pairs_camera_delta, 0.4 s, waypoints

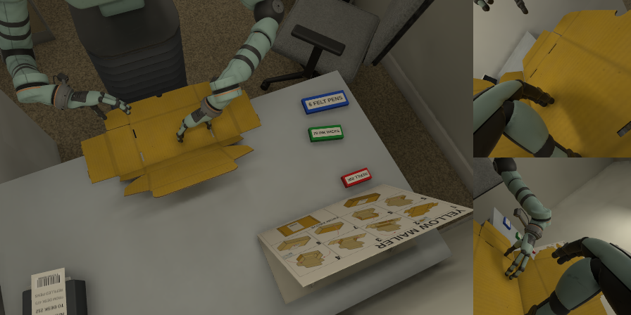R -333 -122 929, 54 45 71, 83 -17 -53, 81, tips 13 -10 103, 18 89 104, 3 89 105. L -128 -79 1047, -4 46 89, 90 -36 23, 79, tips 13 6 103, 18 -82 106, 4 -89 105. Base. Camera 1760, 6 -37 -93

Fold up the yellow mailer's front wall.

R: position x=+10 y=-49 z=+65 rotation rx=-5.1 ry=+5.5 rz=-1.8 thumb thumb_x=+0 thumb_y=+0 thumb_z=+0 index index_x=+0 index_y=+0 index_z=+0 middle middle_x=+0 middle_y=-1 middle_z=+0 | L: position x=-1 y=+2 z=+9 rotation rx=+0.7 ry=+1.6 rz=-0.1 grip=-4 thumb thumb_x=+0 thumb_y=-1 thumb_z=+0 index index_x=+3 index_y=+5 index_z=+1 | base forward=+0 left=+0 turn_left=+0.0
